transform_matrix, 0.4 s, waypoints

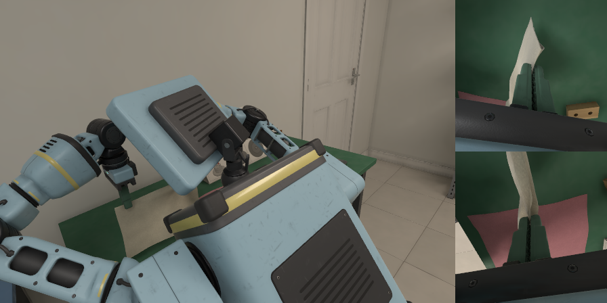R 408 8 1005, 1 -1 -100, 100 1 1, 2. L 409 198 1008, 0 0 -100, 100 0 0, 2. Base. Camera -248 339 1395, 72 -57 -40, -65 -76 -9
right matrix: -0.012 1.000 0.011 0.408 1.000 0.013 -0.007 0.008 -0.007 0.011 -1.000 1.005; gripper: 0.002
left matrix: 0.004 1.000 0.004 0.409 1.000 -0.004 0.004 0.198 0.004 0.004 -1.000 1.008; gripper: 0.002
base: 0.000 0.000 0.000

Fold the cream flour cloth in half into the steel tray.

right matrix: 0.004 1.000 -0.002 0.478 1.000 -0.004 -0.006 -0.065 -0.006 -0.002 -1.000 1.005; gripper: 0.003
left matrix: -0.054 0.998 0.037 0.464 0.999 0.053 0.011 0.125 0.009 0.038 -0.999 1.008; gripper: 0.003
